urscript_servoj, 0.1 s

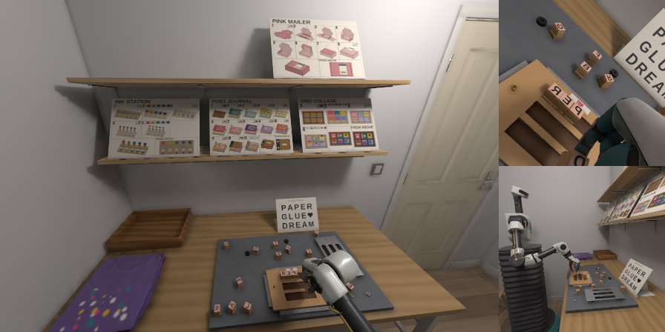R joints -1 32 114 26 -78 14, 424 -357 106, -9 1 -100, 100 -3 -9, 7, tips 15 30 124, 16 60 125, 7 45 63, -10 42 56, -22 41 51. Torso joints 456. Base. Camera 80 -30 757, 90 -24 -37, -26 -96 0
servoj([-0.0165, 0.5604, 1.9868, 0.4625, -1.3613, 0.2476])
rq_move(236)
set_thumb([0.015, 0.030, 0.124])
set_index([0.016, 0.060, 0.125])
set_middle([0.007, 0.045, 0.063])
set_ring([-0.010, 0.042, 0.056])
set_little([-0.022, 0.041, 0.051])
set_torso([0.456])
set_base([0.000, 0.000, 0.0000])

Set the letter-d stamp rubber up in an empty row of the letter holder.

servoj([-0.0125, 0.5435, 1.9233, 0.3763, -1.3436, 0.3548])
rq_move(255)
set_thumb([0.017, 0.043, 0.121])
set_index([0.018, 0.048, 0.121])
set_ring([-0.011, 0.042, 0.057])
set_little([-0.021, 0.041, 0.051])
set_base([0.000, 0.000, -0.0002])
